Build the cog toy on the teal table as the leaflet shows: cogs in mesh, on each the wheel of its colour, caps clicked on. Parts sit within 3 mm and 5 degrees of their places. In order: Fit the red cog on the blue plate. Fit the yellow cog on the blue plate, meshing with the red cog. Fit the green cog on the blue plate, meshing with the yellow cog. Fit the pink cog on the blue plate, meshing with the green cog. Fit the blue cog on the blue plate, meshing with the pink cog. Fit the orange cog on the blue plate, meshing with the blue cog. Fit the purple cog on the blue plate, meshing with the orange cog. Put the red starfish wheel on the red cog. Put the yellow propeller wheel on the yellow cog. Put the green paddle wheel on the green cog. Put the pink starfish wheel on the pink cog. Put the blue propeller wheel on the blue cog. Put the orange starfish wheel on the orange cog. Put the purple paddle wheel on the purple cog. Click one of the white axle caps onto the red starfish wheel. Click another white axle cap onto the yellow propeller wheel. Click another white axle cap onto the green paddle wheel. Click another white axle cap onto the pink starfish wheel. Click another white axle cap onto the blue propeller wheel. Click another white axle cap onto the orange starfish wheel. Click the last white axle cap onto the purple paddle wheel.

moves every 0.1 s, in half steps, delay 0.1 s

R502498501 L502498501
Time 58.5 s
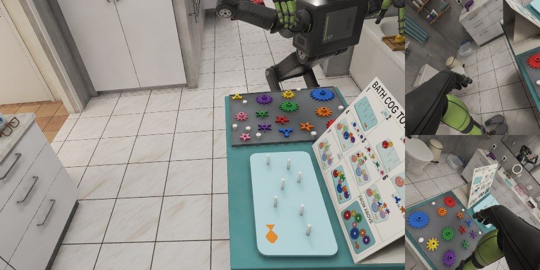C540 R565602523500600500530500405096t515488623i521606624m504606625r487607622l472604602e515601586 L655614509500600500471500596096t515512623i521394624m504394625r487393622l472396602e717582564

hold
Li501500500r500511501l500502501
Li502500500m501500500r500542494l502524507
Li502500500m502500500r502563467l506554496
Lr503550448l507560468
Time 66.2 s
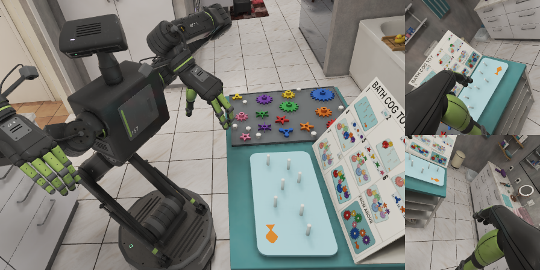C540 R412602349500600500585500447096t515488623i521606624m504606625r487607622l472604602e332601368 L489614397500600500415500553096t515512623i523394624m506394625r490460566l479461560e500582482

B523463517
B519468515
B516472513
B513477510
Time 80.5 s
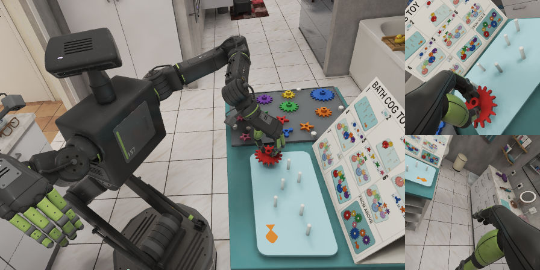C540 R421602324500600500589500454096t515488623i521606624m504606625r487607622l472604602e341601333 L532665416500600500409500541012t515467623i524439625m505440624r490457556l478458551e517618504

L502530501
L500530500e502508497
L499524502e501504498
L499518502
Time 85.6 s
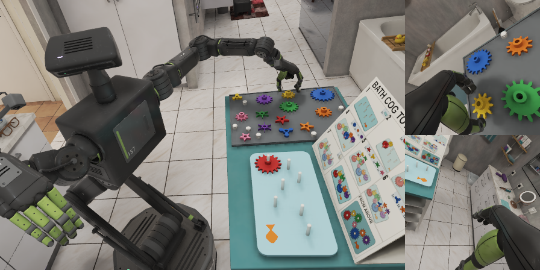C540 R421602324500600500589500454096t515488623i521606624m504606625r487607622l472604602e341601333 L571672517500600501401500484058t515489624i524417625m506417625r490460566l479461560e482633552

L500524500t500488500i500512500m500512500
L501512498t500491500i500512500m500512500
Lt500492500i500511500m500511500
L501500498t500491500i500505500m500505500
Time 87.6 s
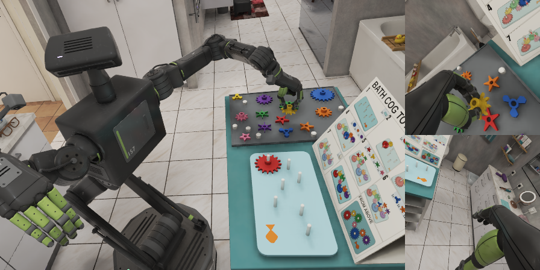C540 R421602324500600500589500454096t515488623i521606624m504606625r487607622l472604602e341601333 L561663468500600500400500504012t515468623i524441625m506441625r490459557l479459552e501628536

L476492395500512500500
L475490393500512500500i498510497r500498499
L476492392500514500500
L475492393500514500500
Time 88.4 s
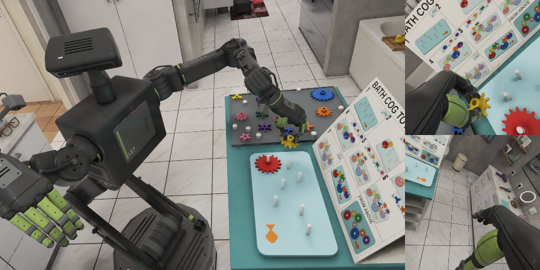C540 R421602324500600500589500454096t515488623i521606624m504606625r487607622l472604602e341601333 L551659422500600500403500522012t515468623i525441625m506441625r490457556l478458551e518621503

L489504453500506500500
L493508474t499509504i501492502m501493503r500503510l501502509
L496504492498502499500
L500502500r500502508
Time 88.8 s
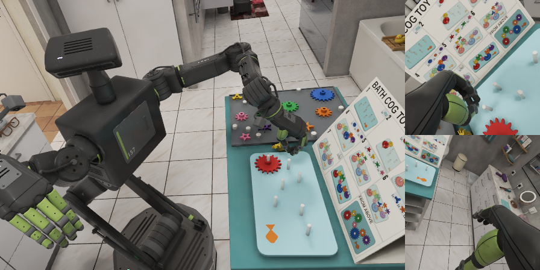C540 R421602324500600500589500454096t515488623i521606624m504606625r487607622l472604602e341601333 L548660410500600500404500526000t516458621i523446624m506446623r490458558l479459553e520620493

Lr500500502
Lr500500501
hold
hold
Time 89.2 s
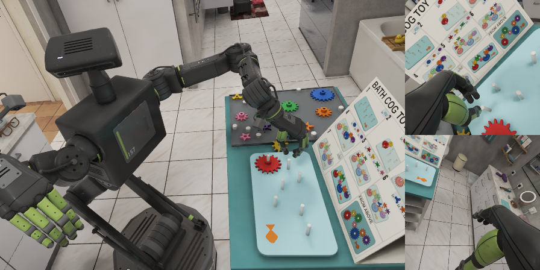C540 R421602324500600500589500454096t515488623i521606624m504606625r487607622l472604602e341601333 L548661409500600500404500527011t515466624i524440625m506440625r490460566l479461560e520620493

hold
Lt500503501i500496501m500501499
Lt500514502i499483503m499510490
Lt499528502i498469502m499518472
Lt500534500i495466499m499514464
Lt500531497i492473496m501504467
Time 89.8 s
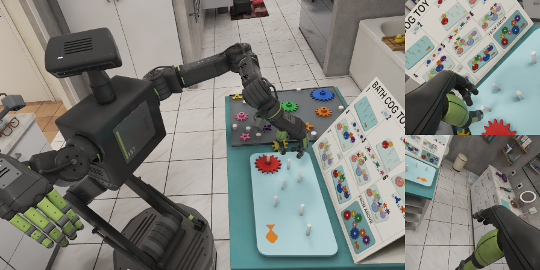C540 R421602324500600500589500454096t515488623i521606624m504606625r487607622l472604602e341601333 L548661409500600500404500527028t515480626i523422628m505452612r490460566l479461560e520620493

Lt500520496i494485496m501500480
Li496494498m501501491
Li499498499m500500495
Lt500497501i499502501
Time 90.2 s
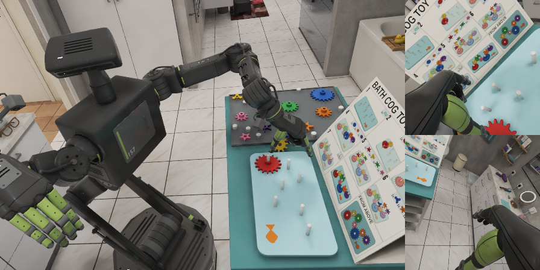C540 R421602324500600500589500454096t515488623i521606624m504606625r487607622l472604602e341601333 L548661409500600500404500527070t515511623i516395624m506457578r490460566l479461560e520620493

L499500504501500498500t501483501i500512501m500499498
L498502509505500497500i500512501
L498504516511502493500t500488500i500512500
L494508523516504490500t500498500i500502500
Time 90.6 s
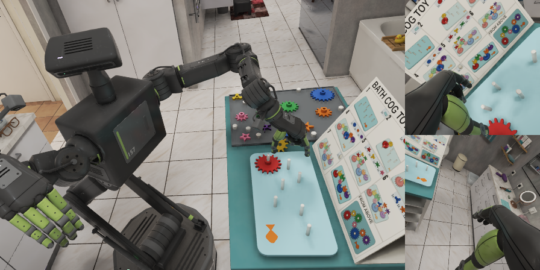C540 R421602324500600500589500454096t515488623i521606624m504606625r487607622l472604602e341601333 L548661410501600502404501527051t515498625i515406625m506456575r490460566l479461560e520620493

L491512534521504486500t500492500i500508500m500500499r500500499l500500499
L492516542526504483500t500495500i500505500r499500500
L491518544529506482500r499500500
L490520545530506481500t500496500i500504500r500500501
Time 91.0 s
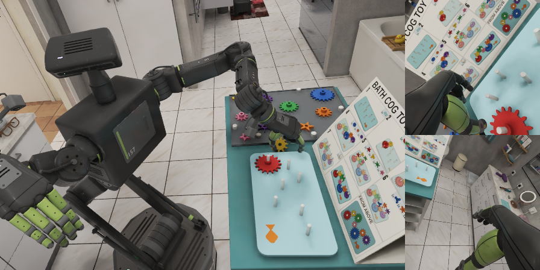C540 R421602324500600500589500454096t515488623i521606624m504606625r487607622l472604602e341601333 L547664417511598517405506530040t515490624i515415625m506456574r490460566l479460559e519619494

L491522547530506481500t499500500i500501500
L491522547532504482500t500501500i500501500e500494497
L491522541528504484500e499492494
L492520532524504486500t500501500l500500501
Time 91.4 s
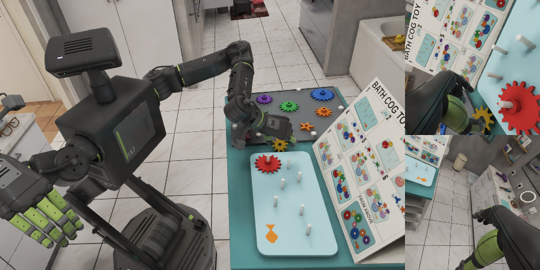C540 R421602324500600500589500454096t515488623i521606624m504606625r487607622l472604602e341601333 L545668428525589538407511536037t515489624i515417625m506456574r490460566l479461559e519619494

L496518525517502491500
L498514516511502496500
L498510509
L499504504503500500500
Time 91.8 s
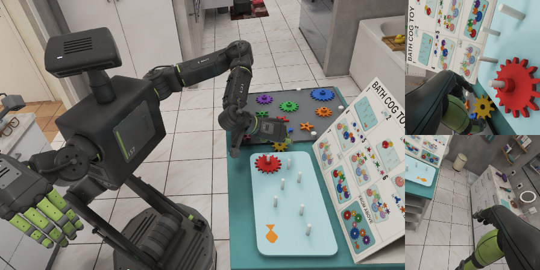C540 R421602324500600500589500454096t515488623i521606624m504606625r487607622l472604602e341601333 L544672433533581549409513540038t515490624i515417625m506456574r490460567l479461560e519619493

hold
hold
hold
hold
L500498503
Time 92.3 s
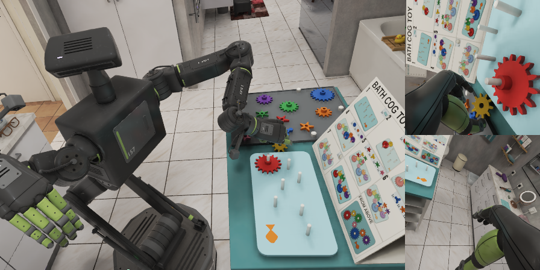C540 R421602324500600500589500454096t515488623i521606624m504606625r487607622l472604602e341601333 L544673434533580550409512540038t515490624i515417625m506456574r490460567l479461560e519619493

L501498506
hold
hold
hold
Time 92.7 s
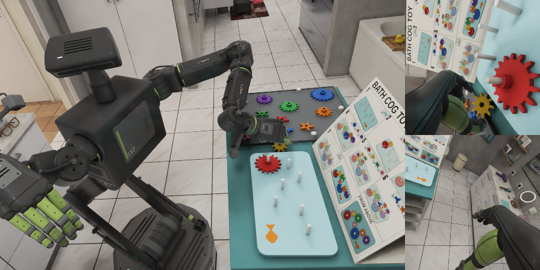C540 R421602324500600500589500454096t515488623i521606624m504606625r487607622l472604602e341601333 L544672434533580550409512540038t515490624i515417625m506456574r490460567l479461560e519619493

L505508504
L509518507
L511522511
L510522516
L509520515498500499500
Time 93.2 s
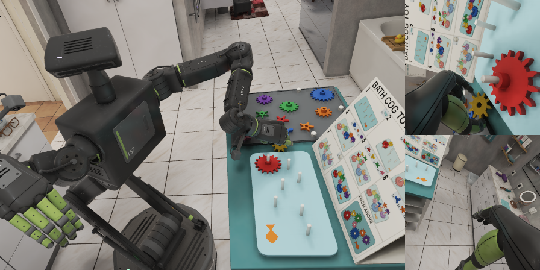C540 R421602324500600500589500454096t515488623i521606624m504606625r487607622l472604602e341601333 L546675435533580550409512540038t515490624i515417625m506456574r490460567l479461560e520621494

L506516512
L504510508
L503506505
hold
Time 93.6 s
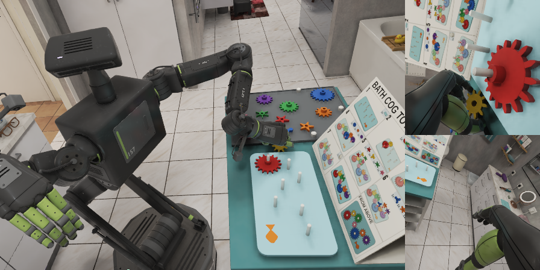C540 R421602324500600500589500454096t515488623i521606624m504606625r487607622l472604602e341601333 L547679437533580549409513540038t515490624i515417625m506456574r490460567l479461560e520623497

hold
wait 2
Lt500494500i500506500
Lt500488500i500512500
L500500503i500512500
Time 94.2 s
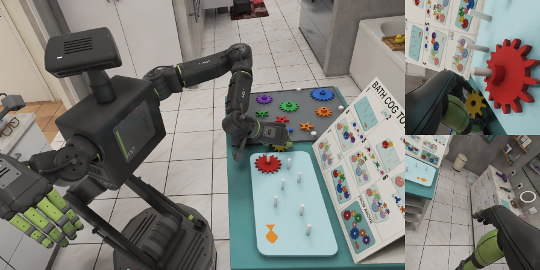C540 R421602324500600500589500454096t515488623i521606624m504606625r487607622l472604602e341601333 L547679438533580550409513540033t515487624i515420626m506456574r490460567l479461560e520623497

Lt500490500i500505500
Lt500500499i500503499r500500499l500500499
Lt500495498i501508498m500500498r500500498l500500498
Lt501490498i502514497m500500497r500500497l501500497
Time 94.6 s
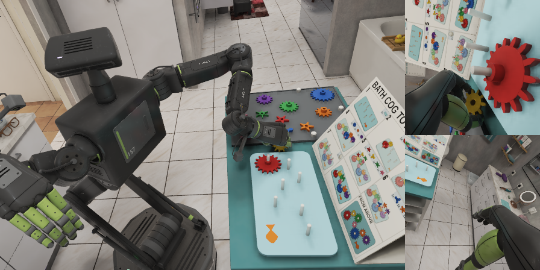C540 R421602324500600500589500454096t515488623i521606624m504606625r487607622l472604602e341601333 L547680438533580550409513540025t515481624i515427625m506457574r490460566l478460559e519623497

Lt501487498m500500497r500500497
Lt501487498i501513498m500500497r500500497l501499497
Lt501487498m500500497r500500497
Lm500500497r500500497l500500498
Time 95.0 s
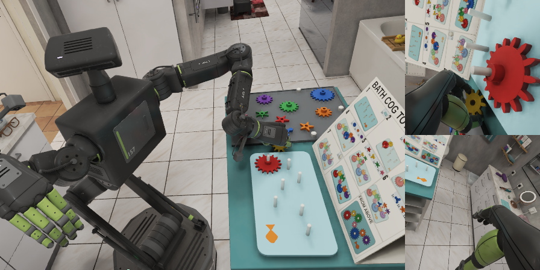C540 R421602324500600500589500454096t515488623i521606624m504606625r487607622l472604602e341601333 L547680438533580550409513540021t516480624i516431625m506456570r490460562l479460556e519623497

Lt500486497i501512497m500500497r500500497l500500498
L502498501m500500497l500500498
L502488501m500500497r500499497l500499498
L502474501
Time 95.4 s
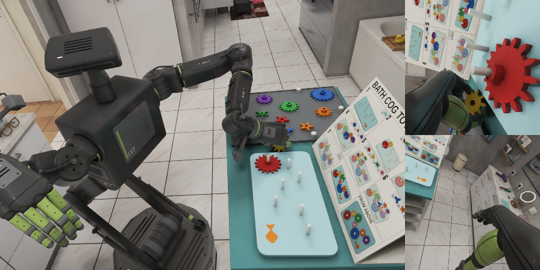C540 R421602324500600500589500454096t515488623i521606624m504606625r487607622l472604602e341601333 L547679438533580550409513540021t515479624i515431625m506456566r490460559l479460553e519623497

L500454503t501487498m500499498l500499498
L500432500499500502500r500499499e492466507
L498410496495500503500e489454511
L496402492489500507500e486454514
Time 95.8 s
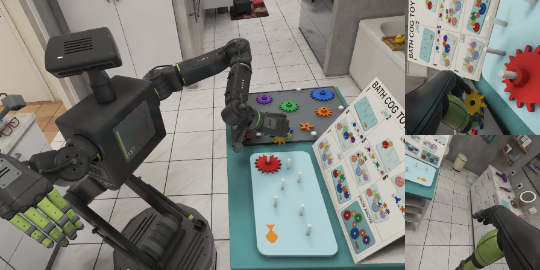C540 R421602324500600500589500454096t515488623i521606624m504606625r487607622l472604602e341601333 L547668437533581549409513540021t515480624i515431625m506455563r490459557l478458551e518619498

L494420482482502514500r499499499
L491448473472504519500t501485497i501513497
L489464469468504521500
L489472469468504521500
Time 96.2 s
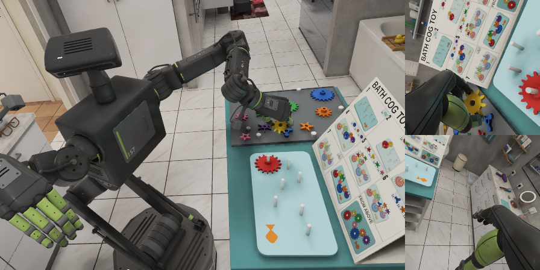C540 R420602324500600500589500454096t515488623i521606624m504606625r487607622l472604602e341601333 L545653432525591534409510540021t515480624i515432625m506455563r490458556l478458551e516612502

L491474470467504520500
L491476470467504520500
L489476469465504521500
L488476470465504521500
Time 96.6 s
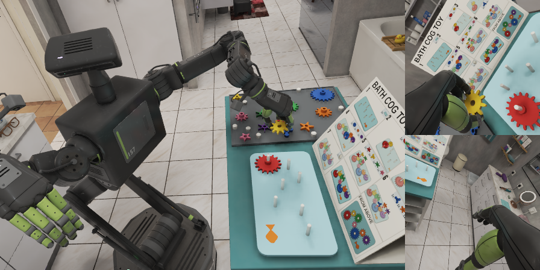C540 R421602324500600500589500454096t515488623i521606624m504606625r487607622l472604602e341601333 L542648424511599510409506541021t515479624i515432625m506455563r490458556l478458551e516614505

L488476470467504520500e496506518
L491478470467504520500
L491478470467504520500
L489484469467504520500
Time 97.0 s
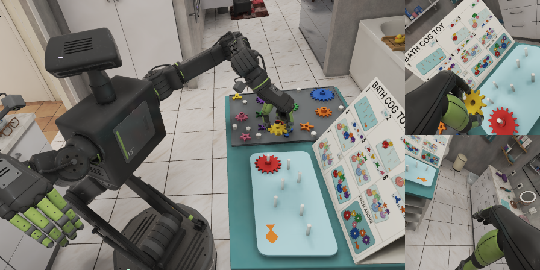C540 R421602324500600500589500454096t515488623i521606624m504606625r487607622l472604602e341601333 L539643416497599485410503543021t515479624i515432625m506455563r490458556l478458551e515616508

L489486469465504518500
L488490470465504518500
L488494470465504518500
L488496470465504518500
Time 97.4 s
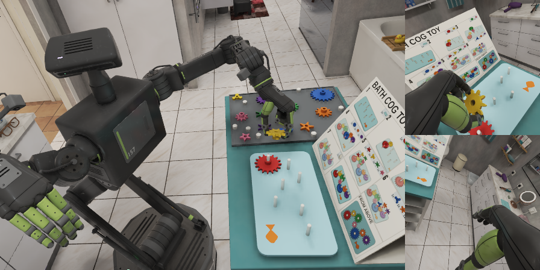C540 R421602324500600500589500454096t515488623i521606624m504606625r487607622l472604602e341601333 L536640408483590461411502545021t515479624i515432625m506455563r490458556l478458551e515620510

L489496469465504518500
L489496469466502517500
L489496469466502517500e499526507
L488496467465504518500e499528507
